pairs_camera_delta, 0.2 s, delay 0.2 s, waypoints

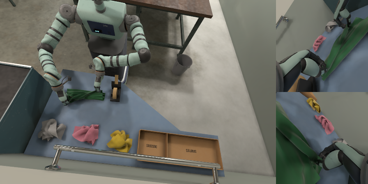R -489 65 868, -12 43 90, 29 88 -38, 0, tips 14 35 103, 18 47 104, 3 47 104. L -282 -17 900, -8 58 81, 9 -80 59, 0, tips 13 -37 103, 17 -48 105, 3 -43 104. Base. Camera 875, 11 -43 -90

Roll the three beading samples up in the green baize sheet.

R: position x=+1 y=-18 z=-18 rotation rx=-0.2 ry=+0.0 rz=+0.0 thumb thumb_x=+0 thumb_y=+6 thumb_z=-2 index index_x=-1 index_y=-6 index_z=-2 middle middle_x=+0 middle_y=-2 middle_z=+0 | L: position x=+0 y=+0 z=+0 rotation rx=+0.3 ry=-0.2 rz=+0.4 thumb thumb_x=+1 thumb_y=-7 thumb_z=-3 index index_x=+0 index_y=+8 index_z=-3 middle middle_x=+0 middle_y=+1 middle_z=+0 | base forward=+0 left=+0 turn_left=+0.0
